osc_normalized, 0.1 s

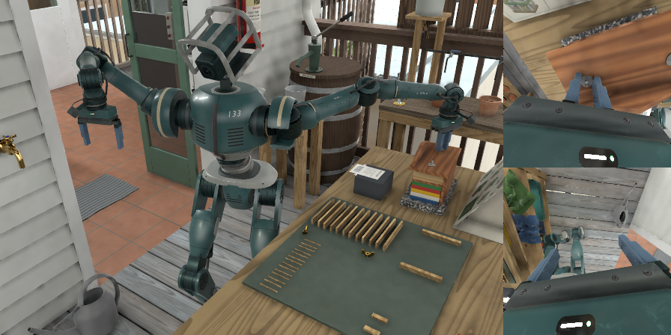R 351 -300 326, 0 0 -100, 0 -100 0, 110. L -206 759 172, 0 -1 -100, 70 -71 1, 22. Base. Camera 1446 532 920, -84 -26 -47, -29 96 -3

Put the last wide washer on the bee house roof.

[0.000, 0.000, 0.000, 0.000, 0.000, 0.000, -1.00, 0.000, 0.000, 0.003, 0.000, 0.000, 0.000, 0.38, 0.000, 0.000, 0.000]
